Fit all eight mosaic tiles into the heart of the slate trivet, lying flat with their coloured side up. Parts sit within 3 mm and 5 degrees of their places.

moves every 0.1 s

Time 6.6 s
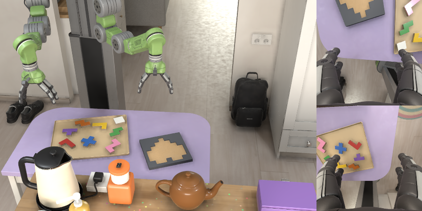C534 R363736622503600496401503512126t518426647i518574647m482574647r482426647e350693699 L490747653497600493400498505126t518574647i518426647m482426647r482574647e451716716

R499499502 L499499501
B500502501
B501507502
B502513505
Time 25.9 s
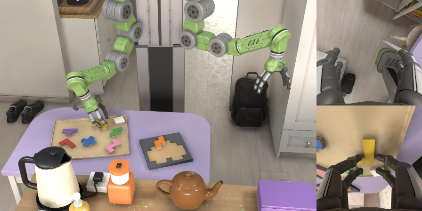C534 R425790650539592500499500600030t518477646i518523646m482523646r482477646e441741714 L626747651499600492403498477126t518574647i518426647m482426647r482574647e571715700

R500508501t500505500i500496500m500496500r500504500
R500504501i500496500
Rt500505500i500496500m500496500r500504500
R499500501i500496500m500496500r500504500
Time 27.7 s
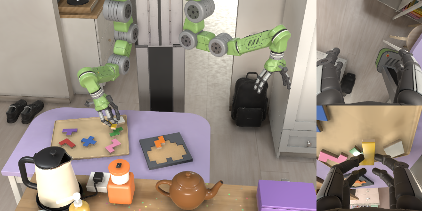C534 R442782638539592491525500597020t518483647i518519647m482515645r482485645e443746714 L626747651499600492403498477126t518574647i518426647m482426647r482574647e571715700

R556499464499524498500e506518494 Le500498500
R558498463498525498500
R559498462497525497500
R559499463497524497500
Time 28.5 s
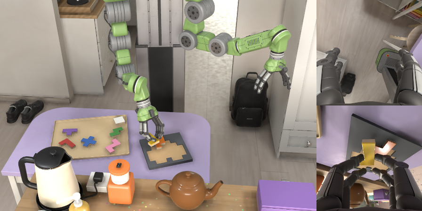C534 R491782605525589463582500557020t518483647i518519647m482515645r482485645e453752699 L626747651499600492403498477126t518574647i518426647m482426647r482574647e571715700

R557498463497524498500
R552499466497521499500
R544501472497518499500
R531505481498513499500
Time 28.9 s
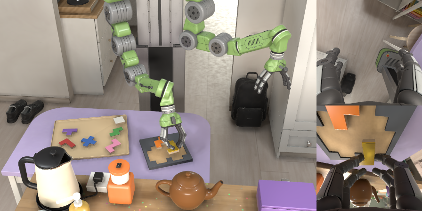C534 R512783591514588455595500531020t518483647i518519647m482515645r482485645e466747687 L626747651499600492403498477126t518574647i518426647m482426647r482574647e571715700

R518507488499508499500
R507506495499504500500
R501503499
R499501500
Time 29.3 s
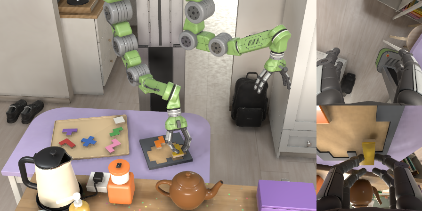C534 R515785589512588454597501526020t518483647i518519647m482515645r482485645e470745684 L626747651499600492403498477126t518574647i518426647m482426647r482574647e571715700

hold
hold
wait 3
R498498501
hold
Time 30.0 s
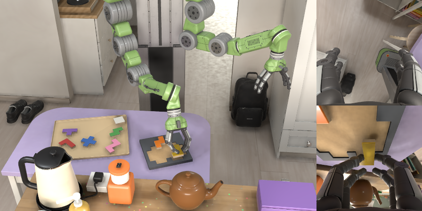C534 R515785589512588454596501526020t518483647i518519647m482515645r482485645e470745684 L626747651499600492403498477126t518574647i518426647m482426647r482574647e571715700

hold
hold
R499500501501501500500
R499502501503502501500
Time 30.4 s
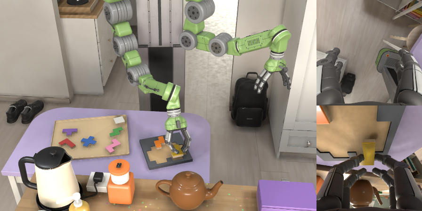C534 R515785589512588454597501526020t518483647i518519647m482515645r482485645e470745684 L626747651499600492403498477126t518574647i518426647m482426647r482574647e571715700

R500505500503503501500
R500507500502502501500
R499506501
R499504502
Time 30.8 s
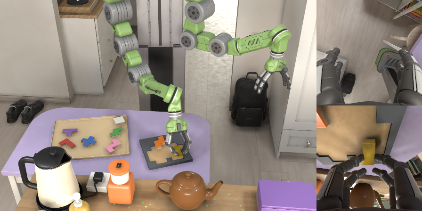C534 R515788589509590457597501523020t518483647i518519647m482515645r482485645e471744682 L626747651499600492403498477126t518574647i518426647m482426647r482574647e571715700

hold
hold
hold
hold
R499500500500499499500
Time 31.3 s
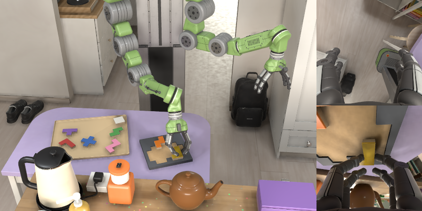C534 R515789589509590457597501523020t518483647i518519647m482515645r482485645e471744682 L626747651499600492403498477126t518574647i518426647m482426647r482574647e571715700

R499501501499499499500
R499501501
hold
hold
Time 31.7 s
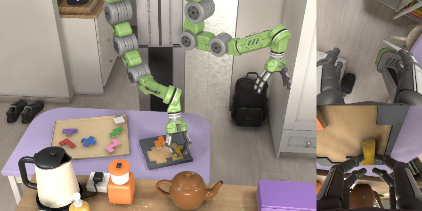C534 R515789589510589456597501524020t518483647i518519647m482515645r482485645e470745683 L626747651499600492403498477126t518574647i518426647m482426647r482574647e571715700

R499500500
hold
R499499500
Rt500503499i500497499
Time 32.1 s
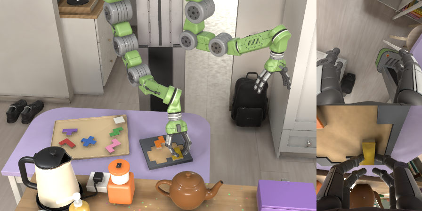C534 R515789588510589456597501524020t518483647i518519647m482515645r482485645e470745682 L626747651499600492403498477126t518574647i518426647m482426647r482574647e571715700

Rt500501500i500499500
Rt500499500i500501500m500501500r500499500
Rt500498500i500501500m500502500r500498500
Rt500498500i500502500m500503500r500497500
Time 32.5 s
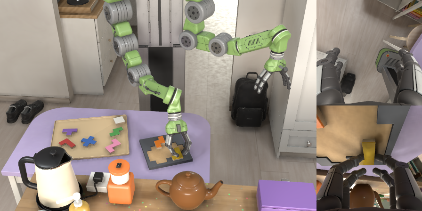C534 R515789589510589456597501524023t518481647i518520647m482516645r482484645e470745682 L626747651499600492403498477126t518574647i518426647m482426647r482574647e571715700

Rt500497500i500502500m500503500r500497500
Rt500495500i500505500m500506501r500494501
Ri500503500
Rm500505501r500495501
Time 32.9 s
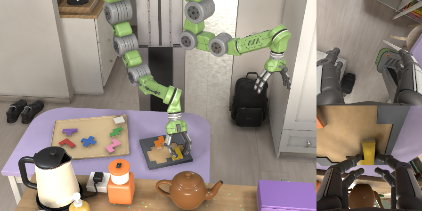C534 R515789589510589456597501524032t518476647i518524647m482521646r482479646e470745682 L626747651499600492403498477126t518574647i518426647m482426647r482574647e571715700

hold
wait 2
R500497501m500501500r500499500
R499493501
R499486501
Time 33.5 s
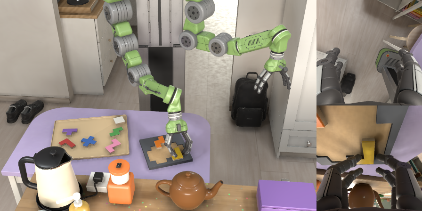C534 R515788589510589456597501524032t518476647i518524647m482524646r482476646e470744682 L626747651499600492403498477126t518574647i518426647m482426647r482574647e571715700

R497480501500499501500
R490480503500496503500
R481485504500492505500t500498499i500502499m500502500r500498500
R467492506500487509500t500493499i500508499m500508500r500492500
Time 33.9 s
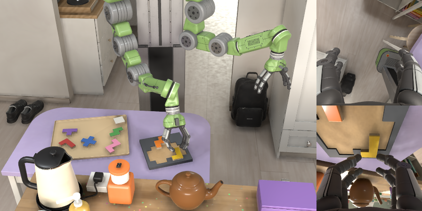C534 R513782589510589456596504528032t518476647i518524647m482524646r482476646e469744682 L626747651499600492403498477126t518574647i518426647m482426647r482574647e571715700

R455497508500482513500t500487500i500513500m500513500r500487500
R443499511500476516500t500484500i500517500m500517500r500483500
R435499512500472518500t500484500i500517500m500517500r500483500
R430500513501471520500
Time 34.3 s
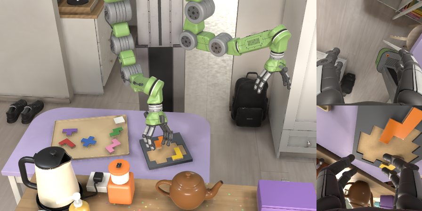C534 R489780593504591458577524559067t518458647i518541646m482541647r482459647e460747688 L626747651499600492403497477126t518574647i518426647m482426647r482574647e571715700

R429500513502470521500i500506500m500506500r500494500
R430500513503470520500
R429500513503470520500
R429500513504470520500
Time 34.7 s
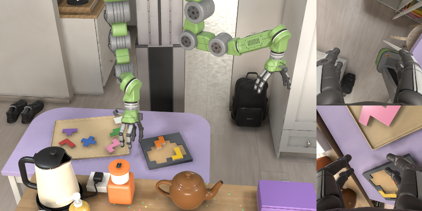C534 R463780598497592461541537583078t518453647i518547646m482547647r482453647e451749695 L626747651499600492403497477126t518574647i518426647m482426647r482574647e571715700

R429500514505470519500
R429500514506470519500
R428500513506470519500
R429501513507470519500
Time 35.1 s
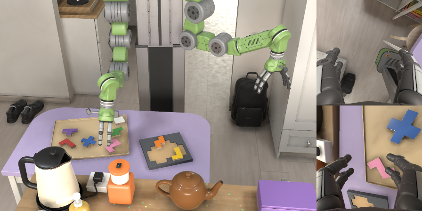C534 R429780605487593465485533593078t518453647i518547646m482547647r482453647e444748699 L626747651499600492403497477126t518574647i518426647m482426647r482574647e571715700

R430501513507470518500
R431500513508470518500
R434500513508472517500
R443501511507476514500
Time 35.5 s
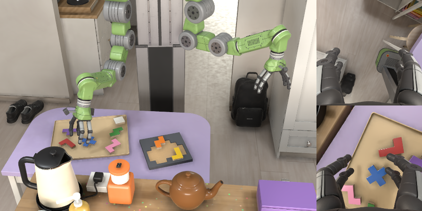C534 R400780610479592468440514579078t518453647i518547646m482547647r482453647e438746699 L626747651499600492403498477126t518574647i518426647m482426647r482574647e571715700

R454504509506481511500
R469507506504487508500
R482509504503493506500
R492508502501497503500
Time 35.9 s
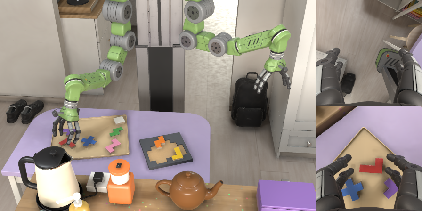C534 R386783613475592469424501565078t518453647i518547646m482547647r482453647e435746699 L626747651499600492403498477126t518574647i518426647m482426647r482574647e571715700

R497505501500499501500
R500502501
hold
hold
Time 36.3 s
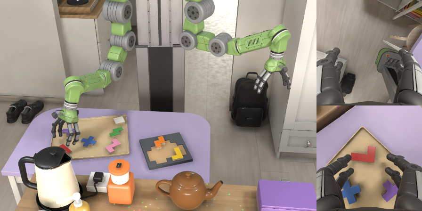C534 R385785613474592469424500564078t518453647i518547646m482547647r482453647e435746699 L626747651499600492403498477126t518574647i518426647m482426647r482574647e571715700

hold
hold
hold
R500500501
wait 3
R499499497
R498498493
R496497486
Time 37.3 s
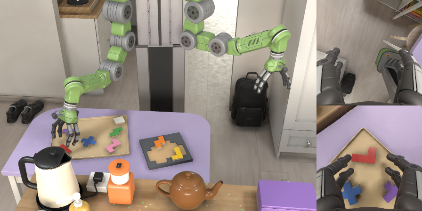C534 R385785611474592469424500564078t518453647i518547646m482547647r482453647e434746698 L626747651499600492403498477126t518574647i518426647m482426647r482574647e571715700

R495497481500501500500
R495499480
R496501484
R497501491
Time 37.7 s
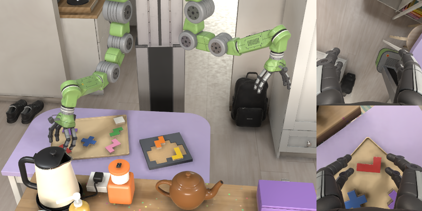C534 R383785603474592470424500565078t518453647i518547646m482547647r482453647e431743691 L626747651499600492403498477126t518574647i518426647m482426647r482574647e571715700

R499500497
hold
hold
hold
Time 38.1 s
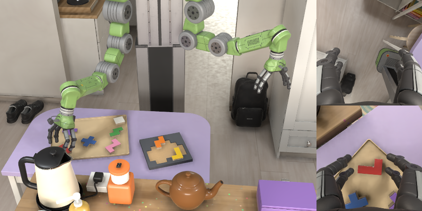C534 R383785602474592469424500565078t518453647i518547646m482547647r482453647e431743690 L626747651499600492403498477126t518574647i518426647m482426647r482574647e571715700

hold
R499501501
R499503502
R500506502
R500509501
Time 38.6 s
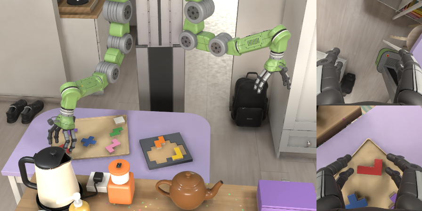C534 R383786603474592470424500565078t518453647i518547646m482547647r482453647e431744690 L626747651499600492403498477126t518574647i518426647m482426647r482574647e571715700

R500511501
R500511501t500503500i500497500m500497500r500503500
R500509501t500506500i500495500m500495500r500505500
R500504501i500495500
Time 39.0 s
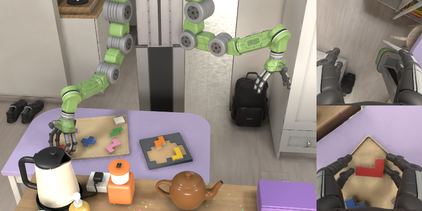C534 R383791603474592470424500565073t518456647i518545646m482545647r482455647e432745691 L626747651499600492403498477126t518574647i518426647m482426647r482574647e571715700

Rt500501500i500497500m500498500r500502500
R500500501t500501500i500496500m500496500r500504500
Rt500502500i500496500m500495500
Rr500504500
hold
Ri500502500m500498500r500502500
Ri500502500r500503500
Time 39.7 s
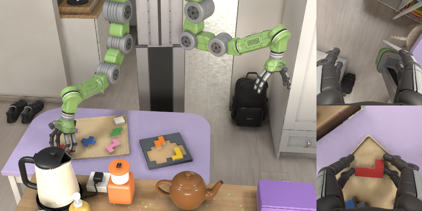C534 R383791603474592469424500565064t518460647i518540646m482542647r482457647e432745691 L626747651499600492403498477126t518574647i518426647m482426647r482574647e571715700

R500497501m500497500
R500493501
R500486501r500504499
R503480501m500496499
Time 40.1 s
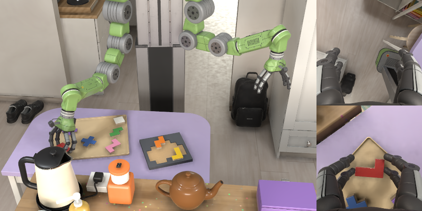C534 R383788603474592469424500565065t518460647i518540646m482543647r482458646e432744691 L626747651499600492403498477126t518574647i518426647m482426647r482574647e571715700

R511480500500501500500r500505499
R521483500500503500500m500495499r500505500
R535490500500504500500
R548495499500505500500
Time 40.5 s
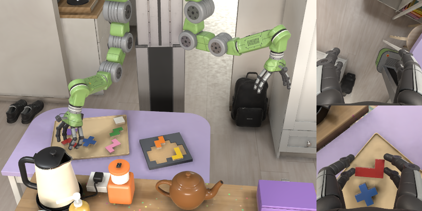C534 R394782602472591470427500568065t518460647i518541646m482542646r482458646e435744691 L626747651499600492403498477126t518574647i518426647m482426647r482574647e571715700

R559499499500507500500m500494500
R565499499500508500500r500506500
R568500499500507500500
R569500499500507500500m500494500
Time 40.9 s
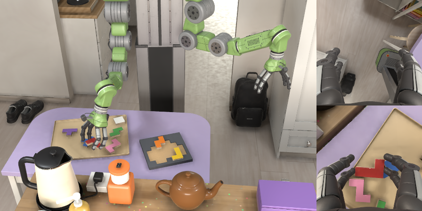C534 R422782601468591473435500576065t518460647i518541646m482542646r482458647e444745693 L626747651499600492403498477126t518574647i518426647m482426647r482574647e571715700

R570500499500508499500m500493500r500507500
R570499498500508499500
R569500498500507499500
R569500499500507499500m500492500
